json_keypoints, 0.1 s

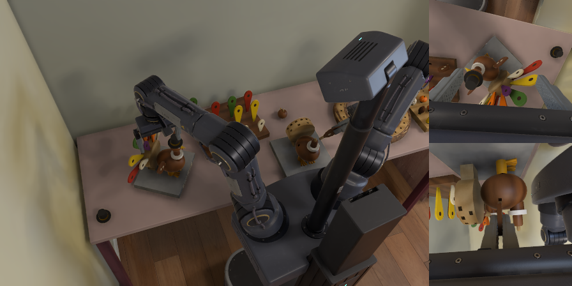R 258 -276 155, 14 90 -41, -99 15 0, 6. L 344 380 340, 0 0 -100, 0 100 0, 110. Base. Camera -413 538 1318, 55 -25 -79, -42 -91 0
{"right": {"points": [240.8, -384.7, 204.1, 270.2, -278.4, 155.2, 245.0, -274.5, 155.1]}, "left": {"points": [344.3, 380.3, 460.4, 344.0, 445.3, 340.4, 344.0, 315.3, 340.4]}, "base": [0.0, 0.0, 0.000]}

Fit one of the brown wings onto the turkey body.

{"right": {"points": [241.2, -379.9, 202.5, 267.9, -273.2, 153.6, 248.1, -270.1, 153.6]}, "left": {"points": [344.1, 380.4, 460.4, 344.0, 445.3, 340.4, 344.0, 315.3, 340.4]}, "base": [-0.1, 0.0, 0.000]}
